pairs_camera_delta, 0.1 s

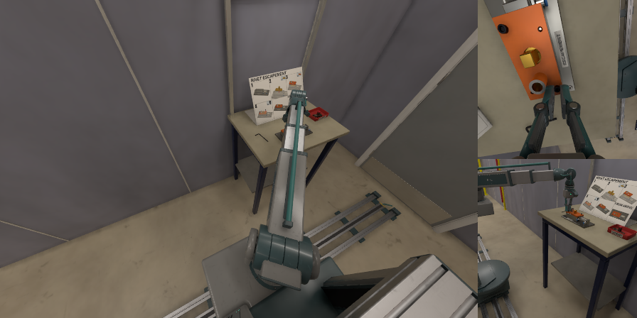R 295 -164 974, 1 64 77, 24 75 -62, 9. Base. Camera 1558, 0 -64 -77

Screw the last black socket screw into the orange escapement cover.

position x=+0 y=+0 z=-1 rotation rx=+0.0 ry=-7.7 rz=-8.5 grip=+15 | base forward=+0 left=+0 turn_left=+0.0
